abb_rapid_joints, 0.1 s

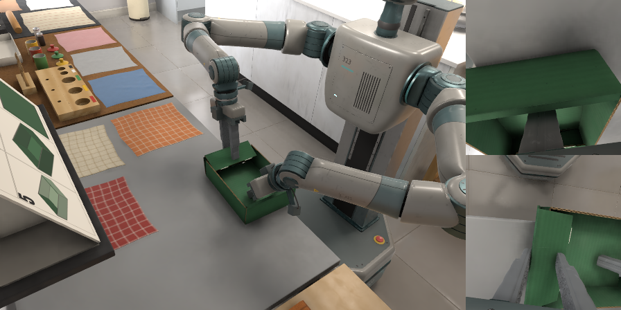R joints 94 40 -89 115 96 -79 82, 541 -113 845, 2 22 -98, 10 97 22, 40. L joints 89 38 -97 106 106 -51 -35, 570 32 799, -4 -58 -81, 100 -10 1, 0. Torso joints 549. Base. Camera 1086 564 1549, -49 -60 -64, -79 61 4
T_ROB_R: MoveAbsJ [93.8,39.5,-89.4,115.5,95.5,-79.0,81.5], vmax, fine, tool0;
T_ROB_R: g_MoveTo 39.7;
T_ROB_L: MoveAbsJ [89.2,38.3,-97.3,106.4,106.2,-51.5,-35.3], vmax, fine, tool0;
T_ROB_L: g_MoveTo 0.0;
Set_torso [549.1];
Set_base [0.0,0.0,0.0];

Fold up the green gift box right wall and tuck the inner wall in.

T_ROB_R: MoveAbsJ [94.3,37.4,-90.7,114.7,94.7,-80.9,82.9], vmax, fine, tool0;
T_ROB_R: g_MoveTo 33.8;
T_ROB_L: MoveAbsJ [88.9,38.0,-97.7,106.1,105.8,-51.5,-35.1], vmax, fine, tool0;
T_ROB_L: g_MoveTo 0.3;
Set_torso [548.1];
Set_base [-0.1,0.1,0.0];
